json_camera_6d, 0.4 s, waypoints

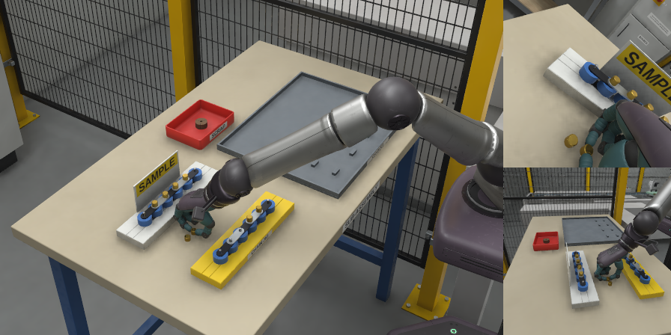R -131 151 1605, 0 78 63, -83 -34 43, 3, tips 17 33 105, 18 58 107, 6 44 72, -9 40 63, -21 39 57. Camera 1125, 0 -78 -63
{"arm": {"position": [-0.131, 0.151, 1.605], "rotation": [-0.551, 0.525, -0.649, -0.835, -0.344, 0.430], "gripper": 0.003, "thumb": [0.017, 0.033, 0.105], "index": [0.018, 0.058, 0.107], "middle": [0.006, 0.044, 0.072], "ring": [-0.009, 0.040, 0.063], "little": [-0.021, 0.039, 0.057]}}

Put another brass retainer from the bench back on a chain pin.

{"arm": {"position": [-0.124, 0.125, 1.581], "rotation": [-0.551, 0.525, -0.649, -0.835, -0.344, 0.430], "gripper": 0.000, "thumb": [0.017, 0.035, 0.105], "index": [0.019, 0.055, 0.106], "middle": [0.006, 0.044, 0.067], "ring": [-0.009, 0.040, 0.059], "little": [-0.021, 0.040, 0.053]}}
